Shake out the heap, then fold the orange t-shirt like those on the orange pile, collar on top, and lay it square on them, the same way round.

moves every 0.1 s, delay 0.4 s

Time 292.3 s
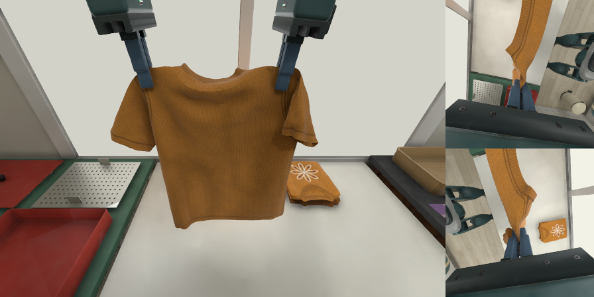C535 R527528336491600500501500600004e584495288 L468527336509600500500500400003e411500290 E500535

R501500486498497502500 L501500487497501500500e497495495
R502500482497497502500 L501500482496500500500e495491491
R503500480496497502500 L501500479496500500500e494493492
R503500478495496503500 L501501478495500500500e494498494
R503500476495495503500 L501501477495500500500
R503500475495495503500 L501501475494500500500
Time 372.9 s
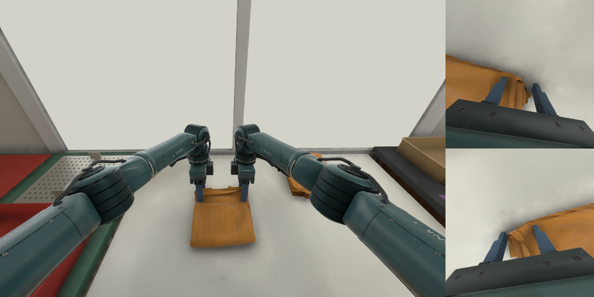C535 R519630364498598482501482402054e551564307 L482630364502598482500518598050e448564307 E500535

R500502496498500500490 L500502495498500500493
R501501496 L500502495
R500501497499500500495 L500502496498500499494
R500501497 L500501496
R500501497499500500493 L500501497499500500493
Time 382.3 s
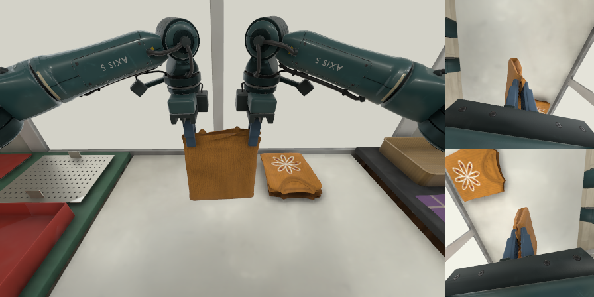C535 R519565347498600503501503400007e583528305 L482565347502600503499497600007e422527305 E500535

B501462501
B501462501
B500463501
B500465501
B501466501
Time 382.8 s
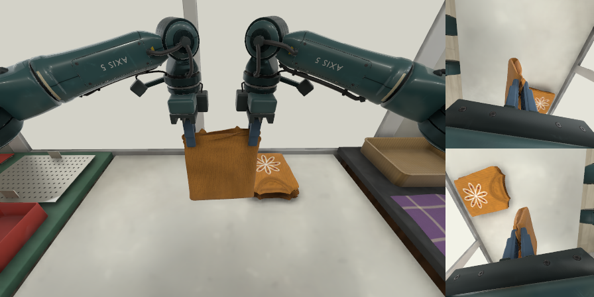C535 R519565347498600503501503400007e583528305 L482565347502600503499497600007e421527305 E500535

B501467500
B501470500
B500472501
B500475501
B500478500
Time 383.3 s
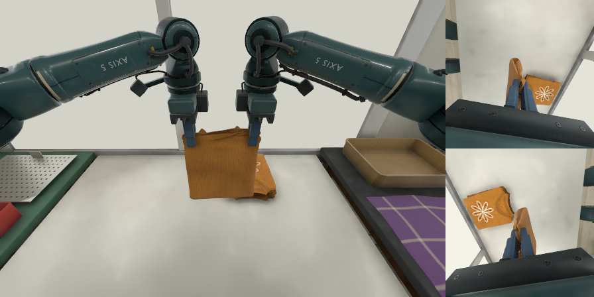C535 R519565347498600503501503400007e582528305 L482565347502600503499497600007e421527305 E500535

B501482500
B501485500
B500489500
B500492500
hold
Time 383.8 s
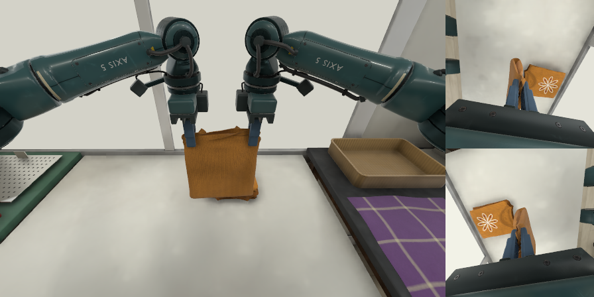C535 R519565347498600503501503400007e581528305 L482565347502600503499497600007e420527305 E500535

hold
hold
hold
hold
hold
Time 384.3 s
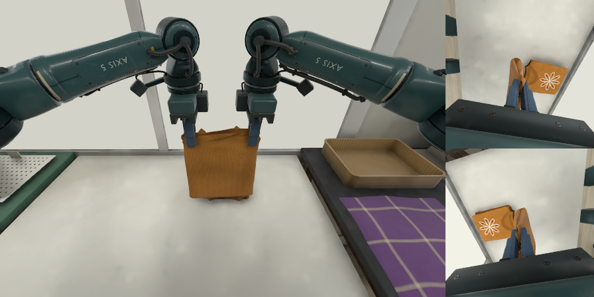C535 R519565347498600503501503400007e580528305 L482565347502600503499497600007e419527305 E500535

hold
hold
hold
hold
hold
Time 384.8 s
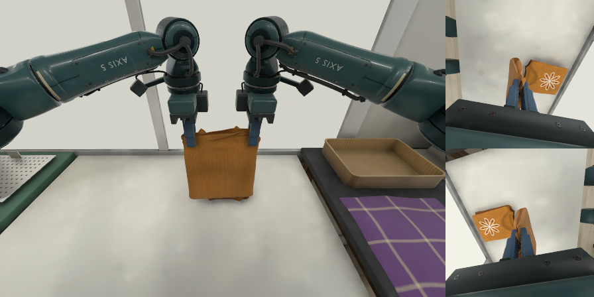C535 R519565347498600503501503400007e581528305 L482565347502600503499497600007e419527305 E500535

hold
R500500507502500500500 L500500507502500500500
R501501513505500500500 L501501514505500500500
R501501517506500500500 L501501517507500500500
R501501519507501500500 L501501519507500500500
R501500522508501500500 L501500522507500500500
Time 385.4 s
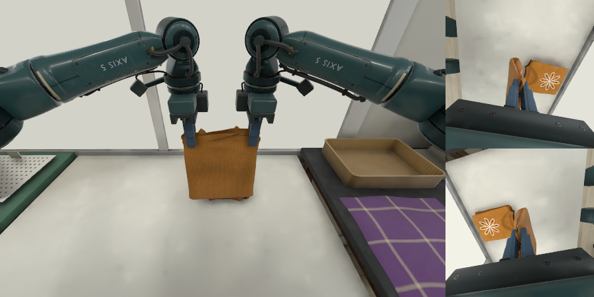C535 R519565347498600504501504400007e580528305 L482565347502600504499496600007e420527305 E500535

R501500523508500500500 L502501523508501500500
R501501524509500500500 L502501524509501500500
R501502525509500500500 L501501525509500500500
R501502526509500500500 L501501526510500500500
R501501525509500501500 L502502525510500500500
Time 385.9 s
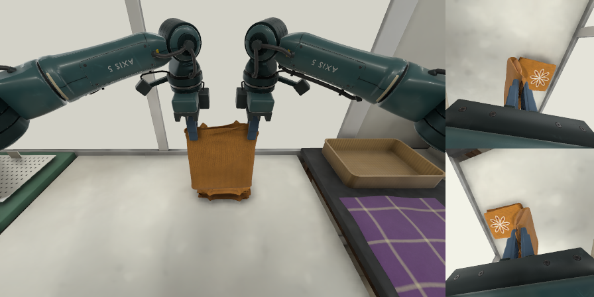C535 R520565358499599516500516401007e579528305 L483565358502599516499484599007e422526306 E500535

R501501524510501501500 L501502525509500500500
R500501524510501500500 L501502525509500500500
R500501523509500500500 L501502523509500500500
R500502522508500500500 L500502522509500500500
R500503521508500500500 L500502521509500500500
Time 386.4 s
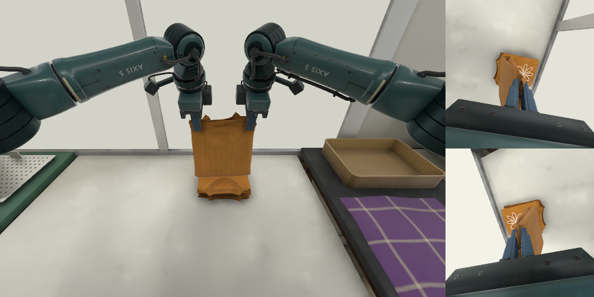C535 R520566371498595532500532405007e577529306 L484566371502595532500468595007e425527307 E500535

R499503521509500500500 L500503521509500500500
R500503521509500500500 L500504521509500500500
R500504521509500500500 L500504521509500500500
R500505521509500500500 L501505521509500500500
R500506520509500501500 L500505521509500500500
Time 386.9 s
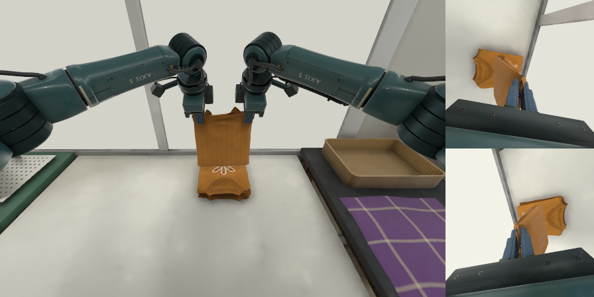C535 R520567384499588547500547412007e575531307 L484567384502588547500453588007e428529308 E500535

R500506520509501501500 L500506520508500500500
R500506519508501500500 L500507519508500500500
R500506517507500500500 L500507517508500500500
R500507516507500500500 L500506515507500500500
R500506514506500500500 L500506513506500500500
